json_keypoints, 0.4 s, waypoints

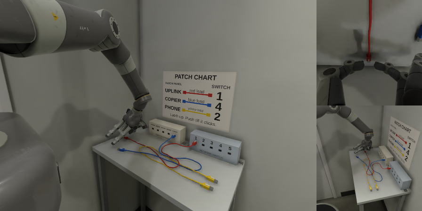R 647 445 37, -5 46 -89, -100 -5 4, 24, tips 0 -25 158, 30 123 159, 0 22 160, -30 123 159. Camera 126 -241 421, 75 62 -23, 64 -77 1
{"arm": {"points": [653.5, 389.4, 143.2, 668.8, 445.6, 36.0, 625.4, 443.6, 37.6], "thumb": [0.0, -24.6, 157.8], "index": [30.3, 122.9, 158.7], "middle": [0.0, 22.2, 160.3], "ring": [-30.3, 122.5, 159.0]}}

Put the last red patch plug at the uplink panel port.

{"arm": {"points": [654.4, 389.2, 119.4, 669.3, 445.4, 12.2, 625.8, 443.0, 13.8], "thumb": [0.0, -25.1, 158.1], "index": [30.3, 125.1, 156.6], "middle": [0.0, 22.3, 160.2], "ring": [-30.3, 126.0, 155.6]}}
